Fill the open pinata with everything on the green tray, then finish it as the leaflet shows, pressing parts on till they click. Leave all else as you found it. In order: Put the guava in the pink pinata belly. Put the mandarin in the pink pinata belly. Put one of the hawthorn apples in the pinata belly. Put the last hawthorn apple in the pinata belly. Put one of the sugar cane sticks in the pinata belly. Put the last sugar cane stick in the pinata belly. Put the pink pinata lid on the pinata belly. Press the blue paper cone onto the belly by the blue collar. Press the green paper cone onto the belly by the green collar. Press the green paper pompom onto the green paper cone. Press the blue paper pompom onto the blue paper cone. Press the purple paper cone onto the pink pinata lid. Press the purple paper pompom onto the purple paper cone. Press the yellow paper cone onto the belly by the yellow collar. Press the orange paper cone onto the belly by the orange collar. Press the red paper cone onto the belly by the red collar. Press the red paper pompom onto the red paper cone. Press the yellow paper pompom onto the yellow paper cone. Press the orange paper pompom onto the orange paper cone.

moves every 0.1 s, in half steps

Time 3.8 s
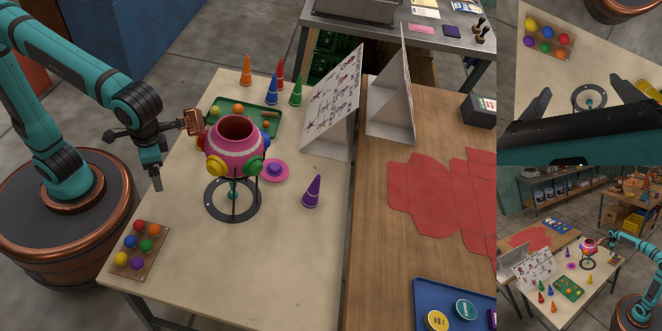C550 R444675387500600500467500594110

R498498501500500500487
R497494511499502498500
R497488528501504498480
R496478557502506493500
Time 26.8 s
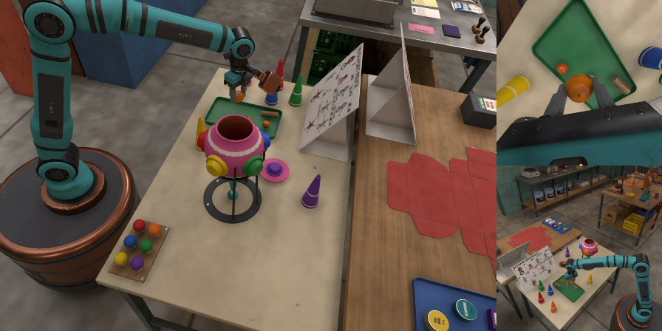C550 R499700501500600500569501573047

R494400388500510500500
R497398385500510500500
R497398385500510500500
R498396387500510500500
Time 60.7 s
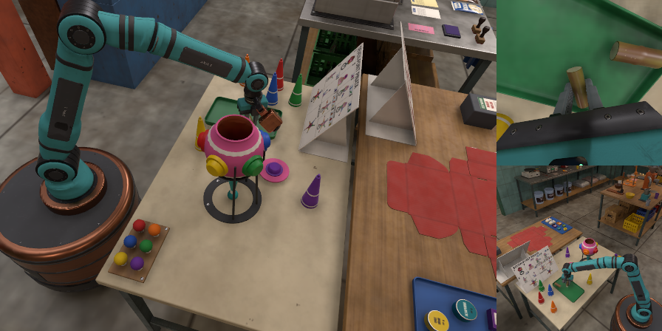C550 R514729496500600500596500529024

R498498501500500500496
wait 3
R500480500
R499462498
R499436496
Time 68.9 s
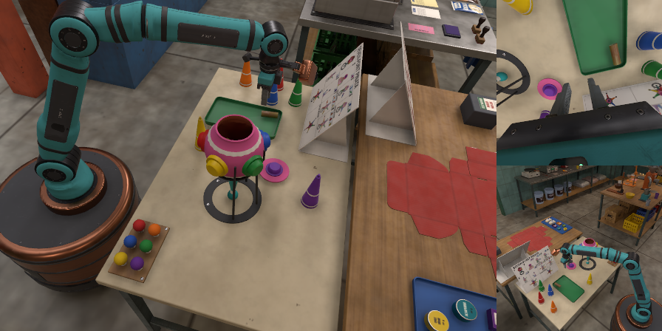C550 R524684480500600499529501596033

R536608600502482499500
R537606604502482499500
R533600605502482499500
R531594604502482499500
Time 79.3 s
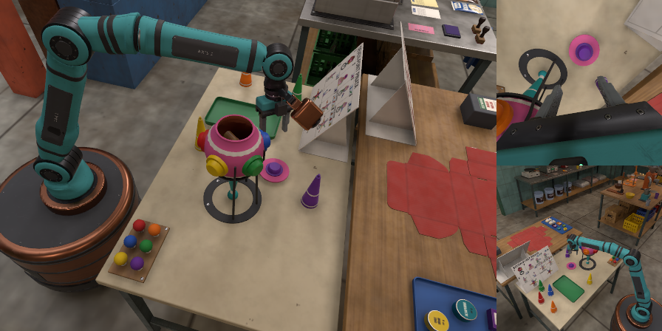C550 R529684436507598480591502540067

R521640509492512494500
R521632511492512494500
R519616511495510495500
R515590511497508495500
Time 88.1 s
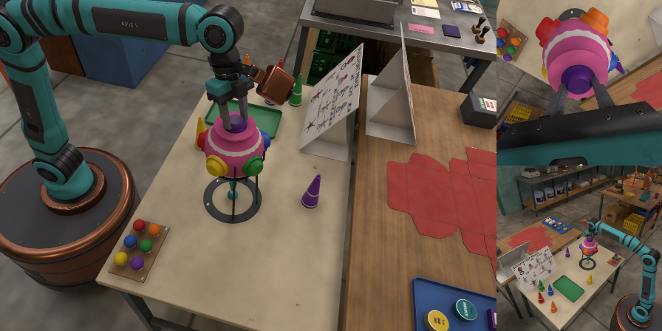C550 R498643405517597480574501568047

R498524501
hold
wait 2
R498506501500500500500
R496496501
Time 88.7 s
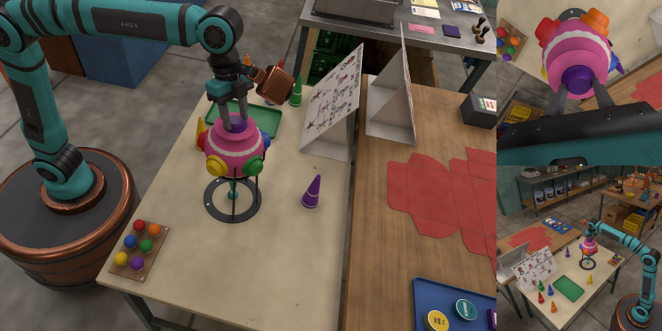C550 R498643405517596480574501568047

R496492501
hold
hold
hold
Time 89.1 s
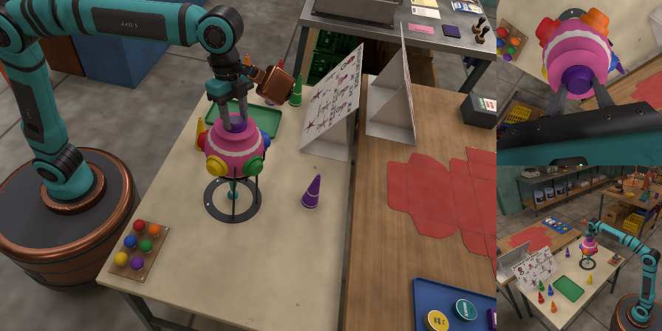C550 R498643405517597480574501568047

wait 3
R498496501
R498492501
R498484501
R496476501
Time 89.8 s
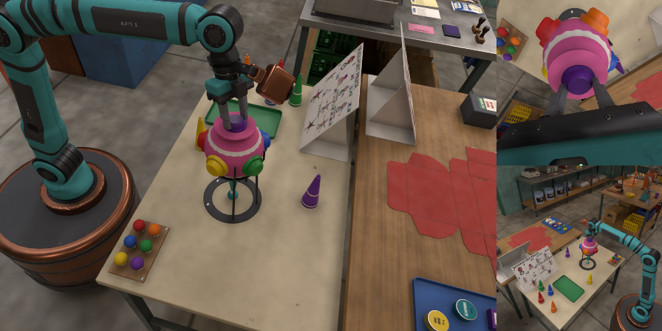C550 R498642405517597480574501568047

R496472501
R496474501
hold
hold
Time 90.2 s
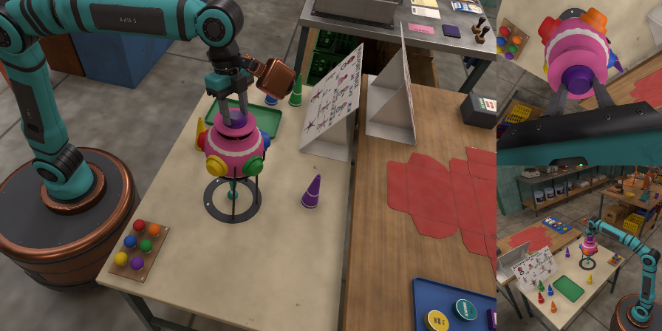C550 R498639405517596480574501568047

hold
hold
R499502502506500500500
R501510502513500501500
R501516502513500501500
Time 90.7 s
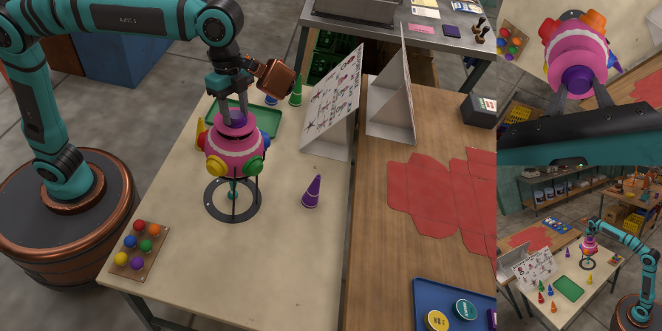C550 R498639405517597482574500568047

R501520502
R499520502
R497520503
R496522501
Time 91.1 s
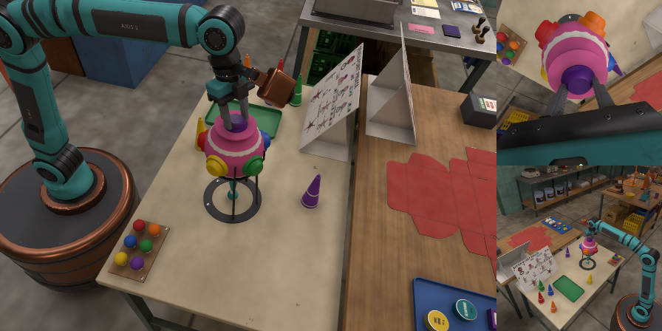C550 R498643405517598486574497568047

R496526501
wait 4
R498504501
R498494501500500500500
R498492501
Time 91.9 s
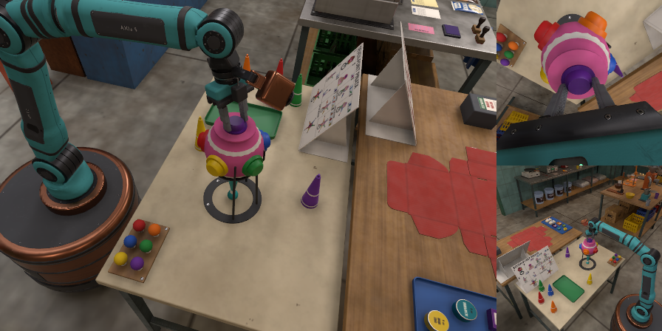C550 R498644405517598486574497568047

hold
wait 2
R499496502
R499500502498500499514
hold
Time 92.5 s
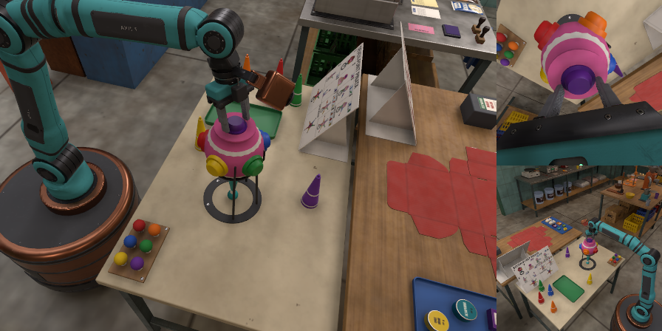C550 R498644405517598486574497568061

hold
R496498501500500500500
R496494501
R495476503
R492454508
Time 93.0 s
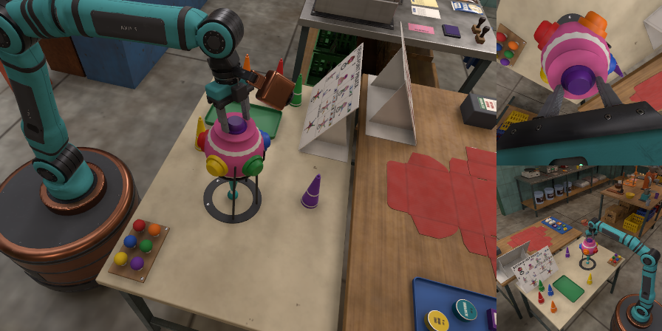C550 R498644405517597486574497568061

R487430522499498498500
R485420539497496497504
R490440575494492491500
R499472608490488486500
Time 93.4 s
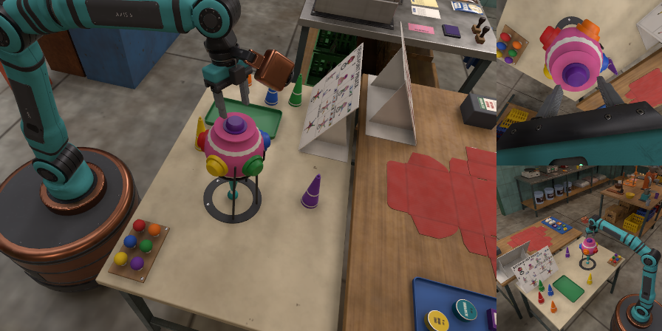C550 R497634410519597485572497569065

R507508632489486482500
R511530640486486479500
R513546639486486479500
R513554639486486477504
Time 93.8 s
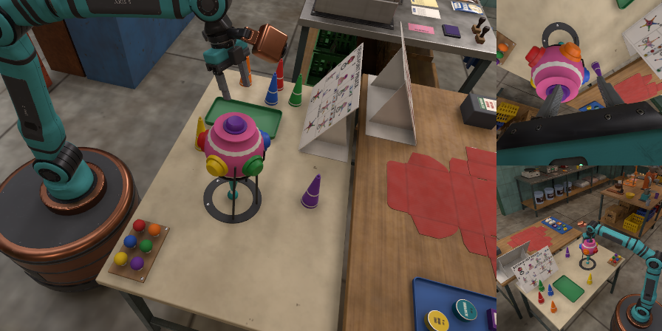C550 R499637430529593480567495574065

R515560637486486477500
R516566634486486477500
R518570632486486477497
R519574629488486476500
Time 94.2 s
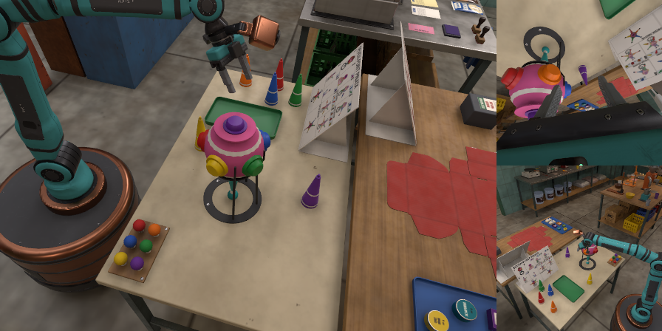C550 R501647451542587475561494579068

R520578627488484476500
R522580624488484476500
R524582624488484476500
R526584623486484477500
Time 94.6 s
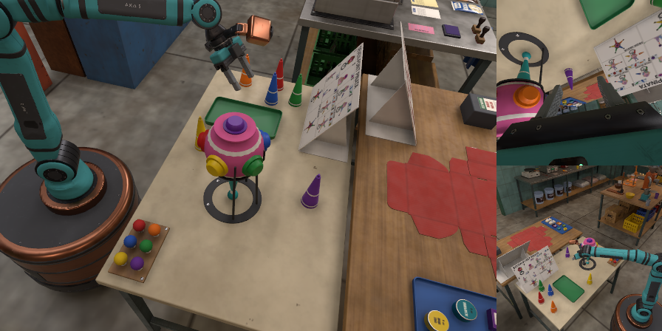C550 R505659470554579472553493584066

R527586621488484478500
R529586621489484480500
R529586621489484480500
R531586620489482480500
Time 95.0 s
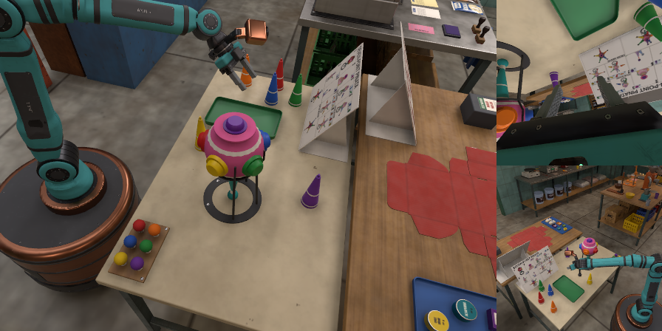C550 R510672488565571472545494589066

R531588620489482482500
R531586620489482482500
R529586621487482483500
R529584621487482483500
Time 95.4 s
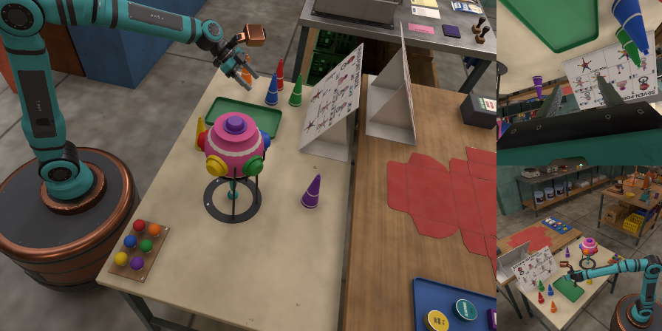C550 R515686507574562474537496593066

R528582623489480482500
R526580623489480482500
R521574623491480482500
R517570615492482484500
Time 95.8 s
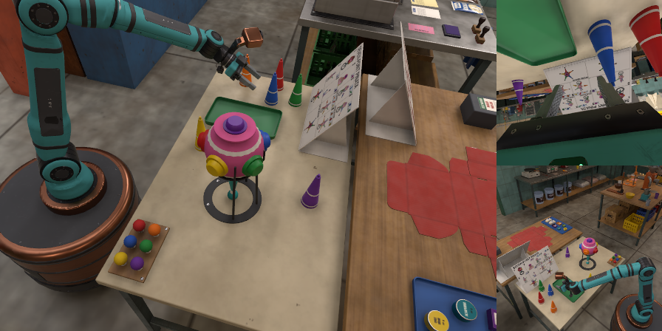C550 R519699526582553478527499596066

R510556596495484487500
R507542575497486490500
R502524547498490494500
hold
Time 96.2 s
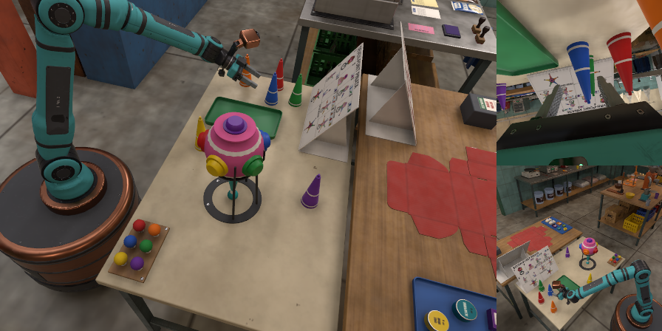C550 R521706540586548483519500598066

R500504506499498498500
hold
hold
hold
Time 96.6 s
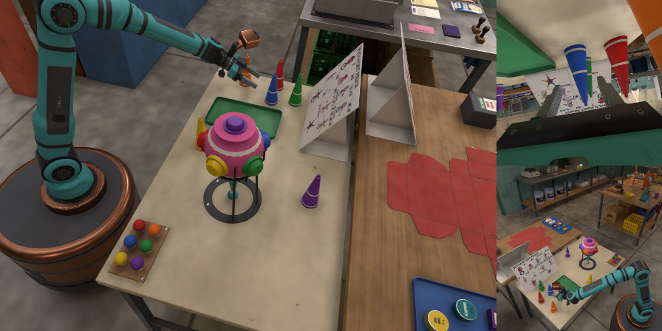C550 R521707541587547483519500598066

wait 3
R499496496
hold
hold
R517506494
R537514490
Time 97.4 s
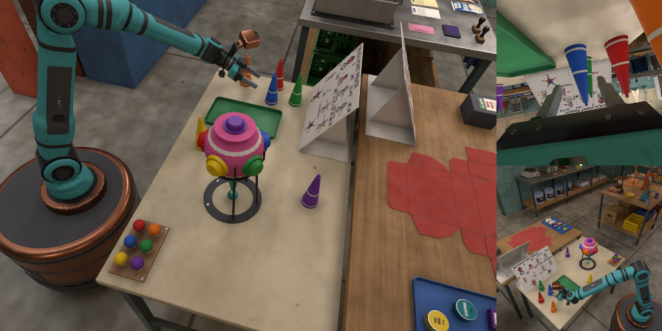C550 R522708540587547483519500598066

R564530485502500499500
R584540482
R590544481
R582540483
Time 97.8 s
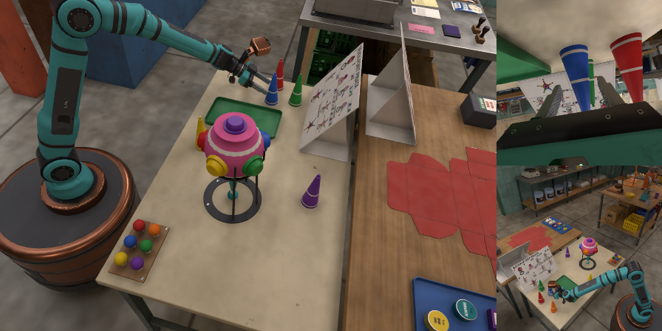C550 R534714538587547484519500598066

R564530485
R545522490
R527510493
hold
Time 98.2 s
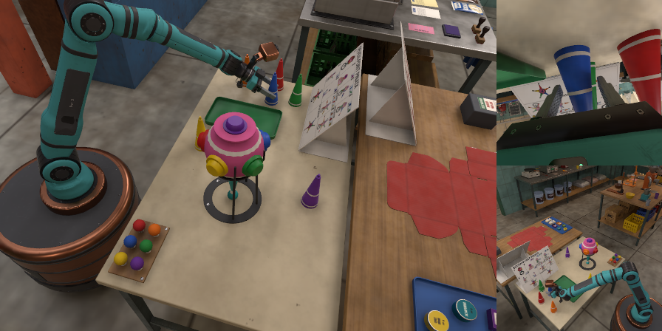C550 R542718536587547484519500598066

hold
R499498498500500500460
R498498499500500500460
R498498499500500500460
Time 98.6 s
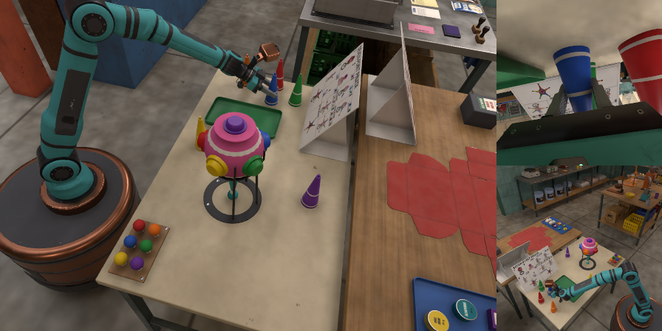C550 R542718536587547484519500598042

R498496499500500500490
R499496498500500500490
R499496498500500500490
hold
hold
hold
R498498501
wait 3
R499476496
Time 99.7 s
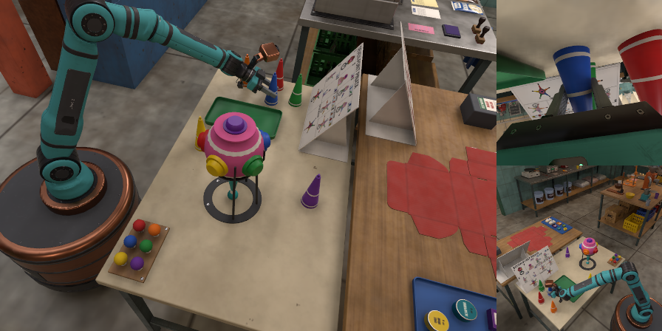C550 R542718536587547484519500598041

R499458490499502502500
R500442469495502505500
R499440449490504511500
R500450438488504511500
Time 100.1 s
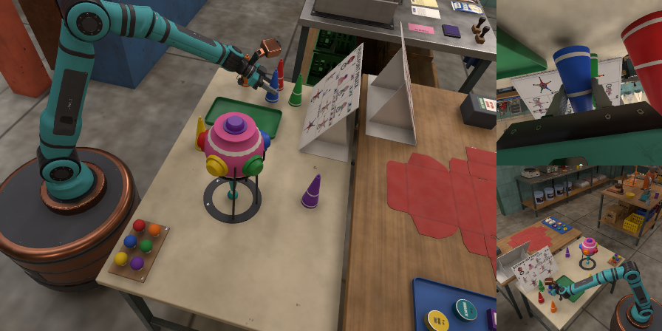C550 R542711533585549482520502598041

R500462442488504511500
R500474459492504508500
hold
hold
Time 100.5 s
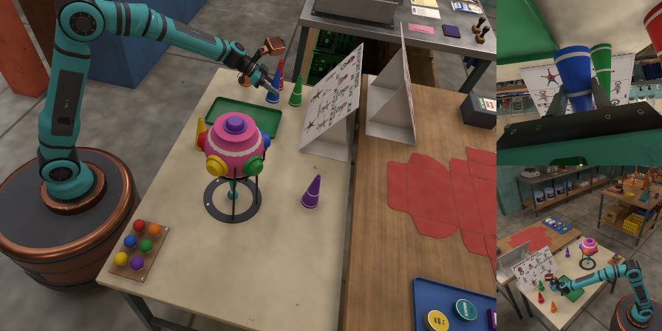C550 R542707526583552478521508597041

hold
hold
hold
R499492488497500503500
R498486476493502506500
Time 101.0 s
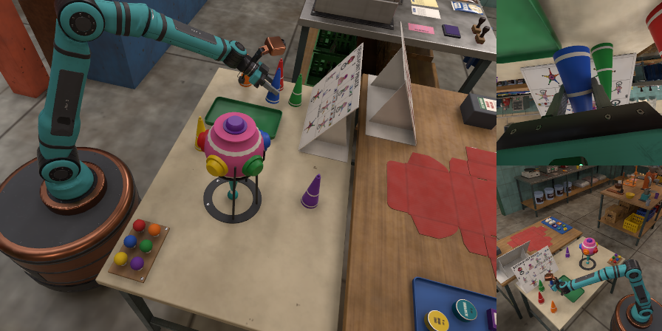C550 R542706525582552477521510597041

R498476451491504513500
R498468430486506518500
R497462410483506523500
R498460397480506528500
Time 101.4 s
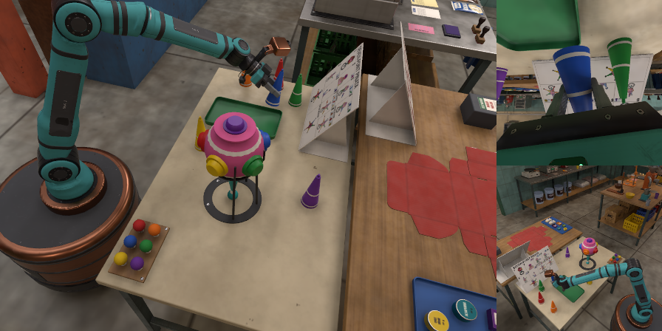C550 R542703517577557472523517596041

R496458389479506532500
R495460384480506536500
R494460380479508538500
R491460376480508542500
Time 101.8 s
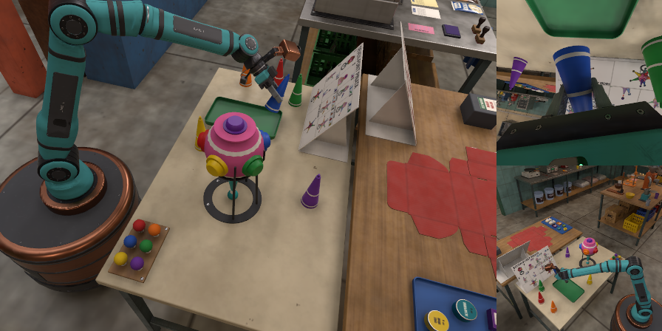C550 R542696497563567461521533592041

R490458374479508545500
R490460374479508547500
R490460374477508547500
R493460376477510545500
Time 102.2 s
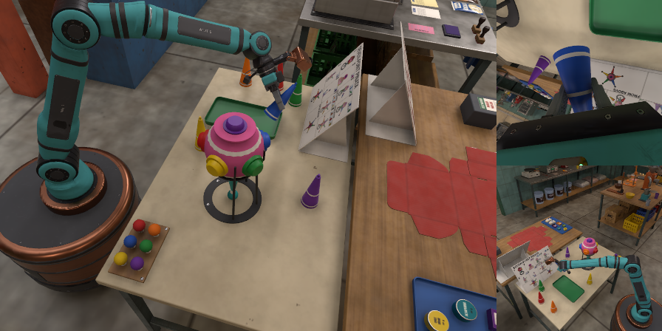C550 R541691477544575451514548587041

R493458378475510546500
R493458376474510544500
R495458375472512544500
R494456372472512544500
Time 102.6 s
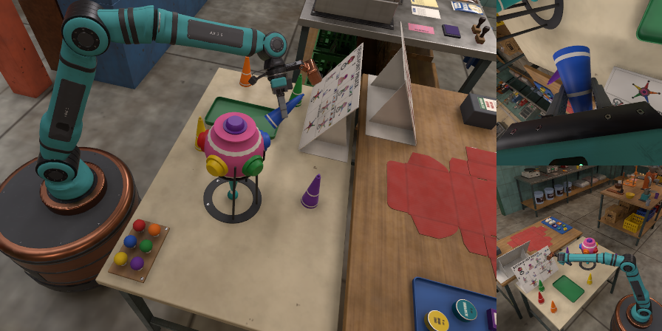C550 R540685458522576439506561579041

R496452371472512542500
R496450371472512542500
R493448370472512544500
R492450372472510544500
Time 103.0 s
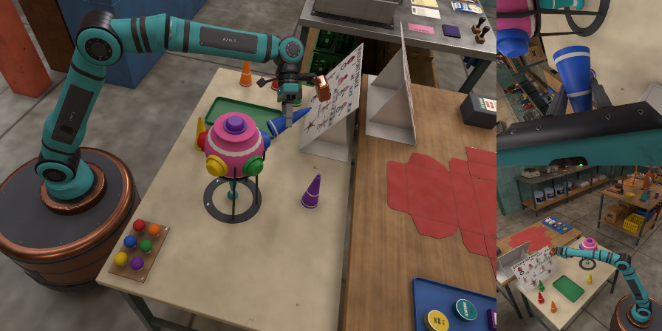C550 R539678439501570428494572569041

R490452374474510544500
R491454385478508541500
R490460404482508536500
R492468428487506528500
